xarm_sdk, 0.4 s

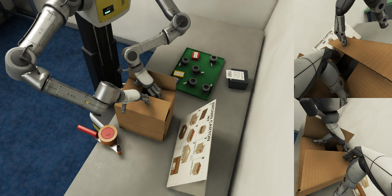R 536 -268 1052, 2 6 -100, 34 94 7, 104, tips 9 -10 133, 25 115 134, 7 114 135, -11 114 131. L 493 -146 998, 0 1 -100, -100 -4 0, 104, tips 6 36 117, 25 -135 119, 7 -138 118, -11 -137 115. Base. Camera 1044 -687 1992, -42 42 -80, 72 69 -1
right.set_servo_cartesian([535.7, -268.0, 1051.9, 176.1, 0.0, 160.0])
right.set_gripper_position(850)
right.move_thumb(8.8, -10.0, 133.0)
right.move_index(25.2, 115.2, 133.7)
right.move_middle(6.9, 113.5, 134.9)
right.move_ring(-11.4, 113.8, 130.9)
left.set_servo_cartesian([493.1, -145.9, 998.0, 179.8, 0.3, -88.0])
left.set_gripper_position(850)
left.move_thumb(6.0, 36.4, 116.6)
left.move_index(24.5, -134.7, 119.2)
left.move_middle(6.5, -137.8, 118.1)
left.move_ring(-11.5, -136.6, 115.0)
base.move(0.0, 0.0, 0.0)

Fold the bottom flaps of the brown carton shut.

right.set_servo_cartesian([524.9, -264.3, 1020.1, 171.8, 0.0, 150.1])
right.move_thumb(8.6, -10.1, 132.9)
right.move_index(24.7, 110.4, 135.1)
right.move_middle(7.0, 113.3, 134.9)
left.set_servo_cartesian([491.8, -145.6, 1085.5, 179.9, 0.0, -88.7])
left.move_thumb(7.6, 18.5, 127.9)
left.move_index(24.5, -117.0, 132.6)
left.move_middle(6.5, -117.8, 132.4)
left.move_ring(-11.4, -118.9, 128.3)
base.move(0.0, -0.2, 0.0)
